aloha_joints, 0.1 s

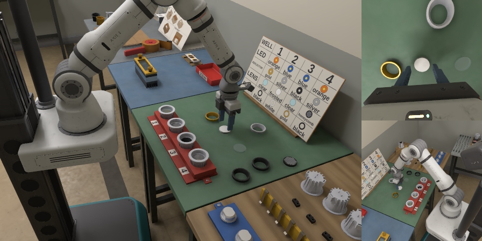R joints 1 42 105 0 33 -11, 592 -6 38, 0 0 -100, 18 -98 0, 57. Torso joints 490. Base. Camera 208 -900 727, 18 80 -58, 98 -22 1
[0.012, 0.738, 1.825, 0.004, 0.574, -0.200, 0.52, 0.490, 0.000, 0.000, 0.000]

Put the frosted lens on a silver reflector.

[0.012, 0.744, 1.825, 0.003, 0.567, -0.199, 0.52, 0.490, 0.000, 0.000, 0.000]
